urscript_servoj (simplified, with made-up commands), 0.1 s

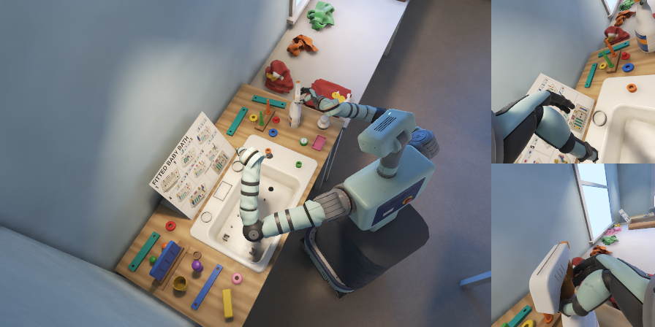R joints 63 24 -38 106 35 -100 155, 613 0 288, 59 65 -47, 74 -68 -1, 35, tips 12 11 105, 17 70 105, 6 47 107. L joints 28 75 20 120 117 -124 73, 435 396 316, 0 0 -100, -100 0 0, 72, tips 13 3 105, 18 -81 106, 3 -82 105. Torso joints 225. Base. Camera -210 664 1597, 44 -18 -88, -51 -86 -8
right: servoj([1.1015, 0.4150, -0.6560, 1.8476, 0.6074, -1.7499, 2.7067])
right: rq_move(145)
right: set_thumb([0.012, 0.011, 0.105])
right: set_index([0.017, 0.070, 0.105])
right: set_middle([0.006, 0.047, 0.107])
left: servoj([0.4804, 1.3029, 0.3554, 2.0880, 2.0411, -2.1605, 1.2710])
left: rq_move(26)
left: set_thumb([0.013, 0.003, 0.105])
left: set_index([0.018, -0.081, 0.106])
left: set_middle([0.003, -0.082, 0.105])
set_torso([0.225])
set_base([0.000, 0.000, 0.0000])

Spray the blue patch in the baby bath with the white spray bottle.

right: servoj([1.0739, 0.3960, -0.6391, 1.8469, 0.5765, -1.7369, 2.6789])
right: rq_move(194)
right: set_thumb([0.015, 0.029, 0.102])
right: set_index([0.017, 0.063, 0.105])
right: set_middle([0.004, 0.036, 0.102])
left: servoj([0.6579, 1.4201, 0.2244, 2.0583, 2.1382, -2.1377, 1.3362])
left: rq_move(69)
left: set_thumb([0.013, -0.009, 0.105])
left: set_index([0.018, -0.073, 0.106])
left: set_middle([0.003, -0.076, 0.105])
set_base([0.000, 0.000, 0.0001])
